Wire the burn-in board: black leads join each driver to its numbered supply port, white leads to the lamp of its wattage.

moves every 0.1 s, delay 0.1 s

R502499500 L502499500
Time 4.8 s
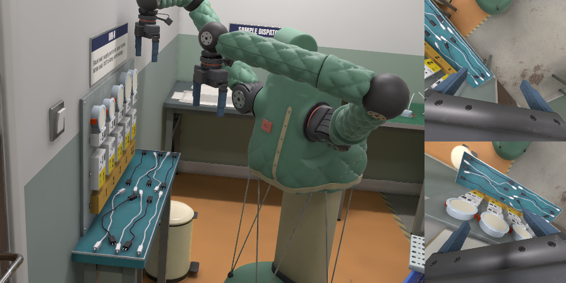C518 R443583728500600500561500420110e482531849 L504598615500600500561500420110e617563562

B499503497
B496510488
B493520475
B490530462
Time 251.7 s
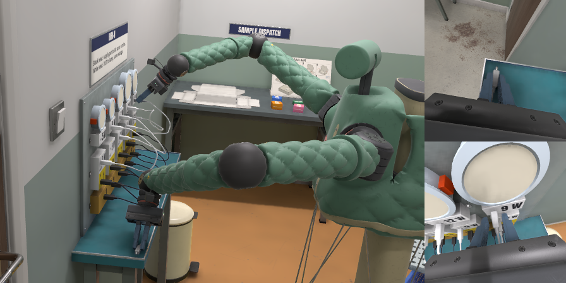C518 R435629747430571505507500600028e560576836 L459703585492571430401501513012e529605531

R516483499e505494501
R518482500 L501499500
R514485500
R509491499
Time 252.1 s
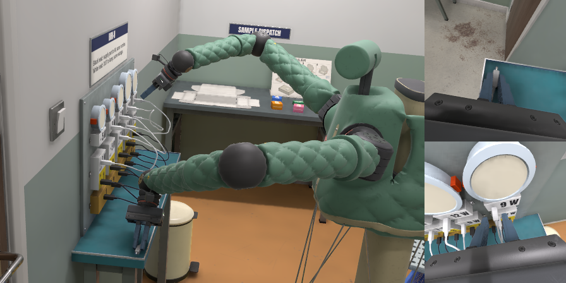C518 R440624747430571505507500600028e564573837 L459703585492571430401501513012e529605531

hold
hold
hold
hold
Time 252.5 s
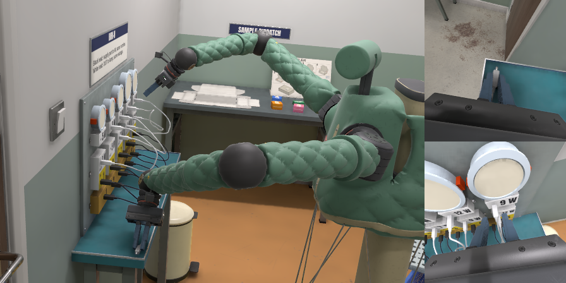C518 R442622746430571505507500600028e565573838 L459703585492571430401501513012e529605531

R501498500500500500481
hold
hold
hold
hold
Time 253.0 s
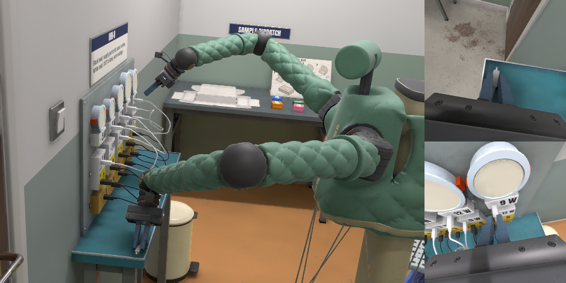C518 R442622746430571505507500600008e565573838 L459703585492571430401501513012e529605531

hold
R505498499498501500500
R511498497496504500500
R522498493491509501500
R535498487485515501500e503503504
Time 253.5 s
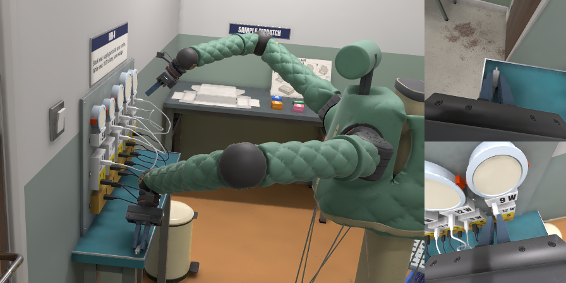C518 R444622746430572504510504599008e565573838 L459703585492571430401501513012e529605531

R546499481479521501500e504503504
R553501474475526501500e501503503
R553505467474527501500e493504497
R550510460472528501500e484502489
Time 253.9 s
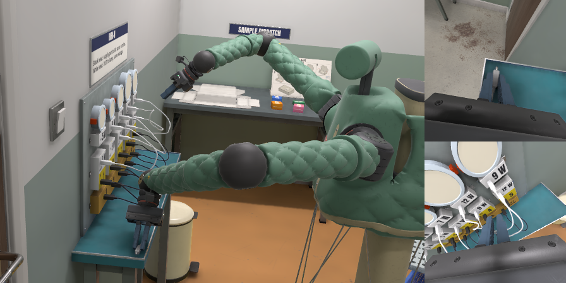C518 R463622737430571504539533586008e569574841 L460703585492571430401501513012e529605531

R542515455473528501500
R537520450473528501500
R531522447473527501500
R526524445474526501500e454507461
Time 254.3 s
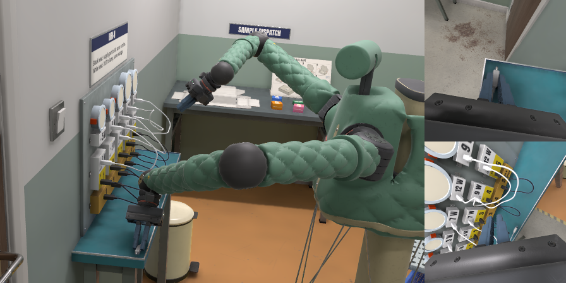C518 R479629718430571504564561547008e561574835 L460703585492571430401501513012e529605531

R522526445475525501500e452508455 L500497500
R518527444475525501500e450515451 L500493500
R516529443474525501500e449524447 L501485501500501501500
R512530444474525501500e451529446 L502475502500503501500
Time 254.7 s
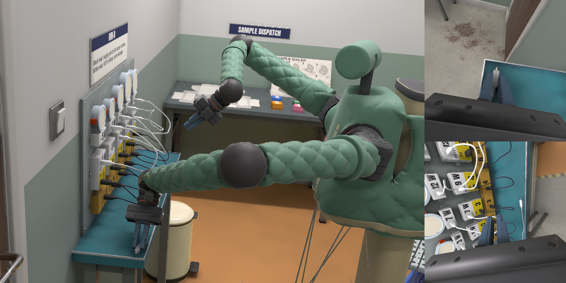C518 R487640695430571504571570498008e542577818 L459701585492571430401501513012e529605531

R510531444474526502500e452536443 L502462503500507500500
R508530446474526502500e457541444 L502452504500511500500
R505531447473527501500e462546446 L502444505500515500500
R502531449472528501500e467551448 L502440507500520500500
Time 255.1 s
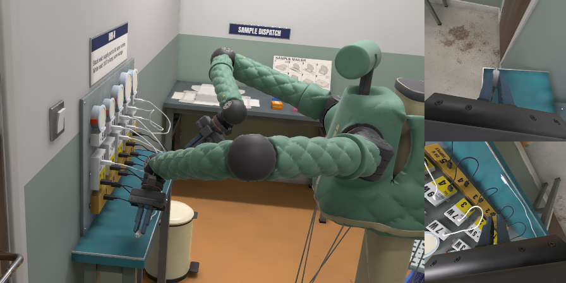C518 R490653671430571504559562449008e522589795 L459686586483571432403500524012e534598528

R500531453471529502500e472557453 L501437509499523500500
R499529457470530502500e478559458 L500435511499525500500
R496526466470529502500e486557466 L497436513500525500500
R493522474471528502500e491554476 L494437516500524500500e522481489
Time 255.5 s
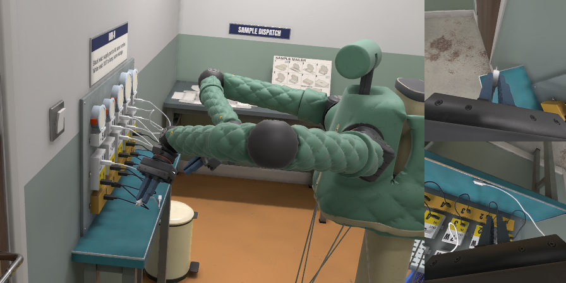C518 R489666652430571504528533410008e511610775 L459661589462571441416501554012e544586521

R488517482475524502500 L489436519500524500500e517479494
R483512488481519502500 L484434523500525501500e513478497
R481510494488512501500 L484440526500524500500e509486499
R479503498494506501500 L484443529500524500500e505487503
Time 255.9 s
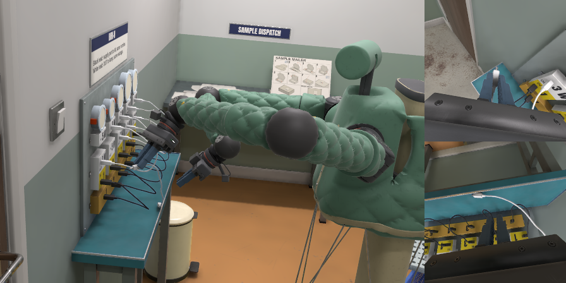C518 R483674645430571504497503400008e508627768 L454636597444571457439500580012e553577517

R483500501 L487451536500523500500e499488506
R490498501 L492463542500522501500e494491509
R495498501 L497473551500522501500e488493513
R500499501499500500500 L502485555500520500500e484494517
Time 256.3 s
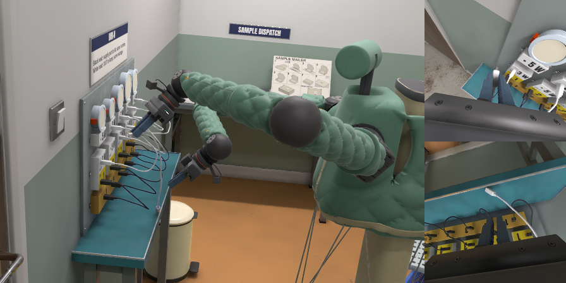C518 R477674645429571504494500400008e508630768 L450618612433571477468501595012e555571519

L505490558500519500500e482493519
L507491560500518500500e481493520
R502498501 L507487552501516500500e483495519
R503498500 L507481542501513500500e487494516
